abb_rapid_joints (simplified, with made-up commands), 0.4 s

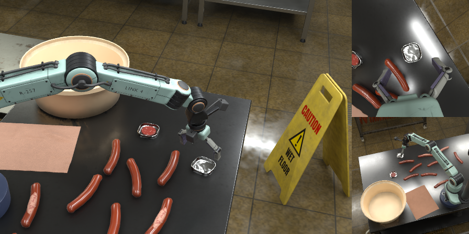R joints 69 68 6 50 -9 51 -38, 270 -503 75, 25 -9 -96, -37 -93 0, 92. Camera -684 -618 906, 78 15 -60, 23 -97 5
MoveAbsJ [68.9,68.4,5.9,50.1,-8.8,50.6,-38.0], v10, fine, tool0;
g_MoveTo 92.0;

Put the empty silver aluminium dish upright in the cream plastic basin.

MoveAbsJ [67.8,76.9,5.7,40.5,-9.3,51.8,-39.7], v100, fine, tool0;
